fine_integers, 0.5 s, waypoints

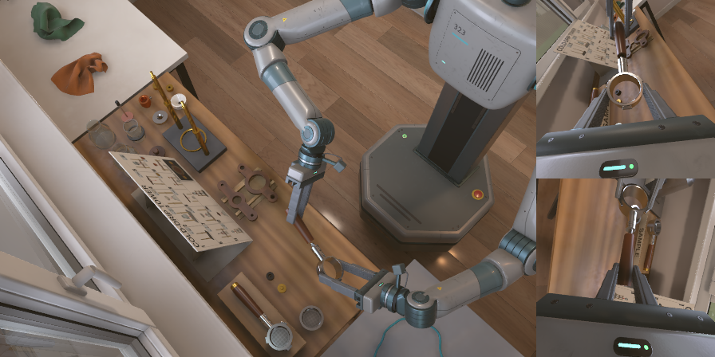R 679 -79 915, 62 29 -73, 75 5 66, 29. L 706 97 871, 27 -86 -43, -86 -1 -51, 71. Base. Camera 933 271 2148, -20 -36 -91, -74 66 -10
67875,-7926,91546,17262,20271,9595,2950,70563,9717,87126,14171,-19290,14288,7095,0,0,0

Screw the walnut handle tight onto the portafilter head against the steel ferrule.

68309,-6863,91338,18065,20625,9256,0,70547,9719,87201,14151,-19250,14324,6090,0,5,3
